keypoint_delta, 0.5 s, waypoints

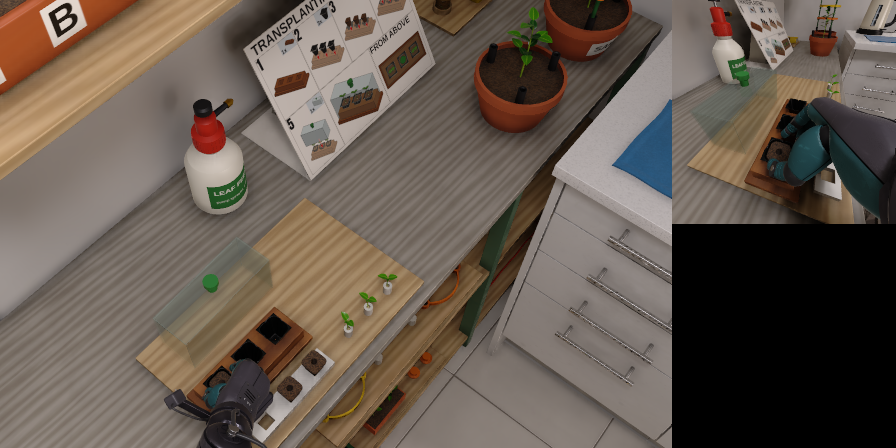R -175 1164 469, -45 81 38, 65 0 76, 20, tips 15 20 122, 15 74 123, 6 36 87, -9 32 78, -18 33 70. Base. Camera 1240, 0 84 55, 100 0 0

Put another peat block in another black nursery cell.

R593483485497501496503501503t500498500i500504500m500500500r500500500l500500500 B500500500
